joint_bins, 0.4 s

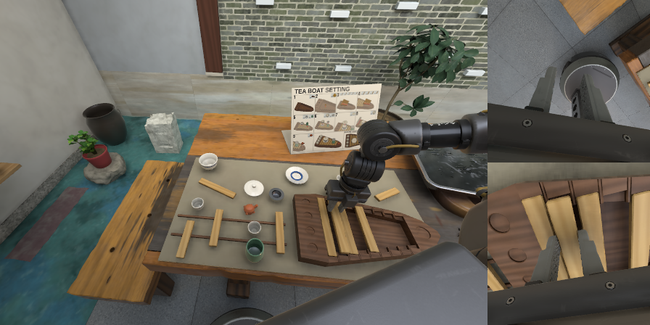R joints 96 70 -120 126 -69 -12 -12, 353 -428 79, 0 0 -100, -41 -91 0, 25. L joints 137 62 -132 125 -79 17 -20, 400 430 260, 0 0 -100, 24 -97 0, 32. Torso joints 743. Base. Head -19 46. Camera 126 -26 659, 66 -22 -72, -32 -95 0

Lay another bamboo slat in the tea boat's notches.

123 126 125 124 134 124 125 37 128 128 128 128 128 128 128 74 128 128 128 128 128 128
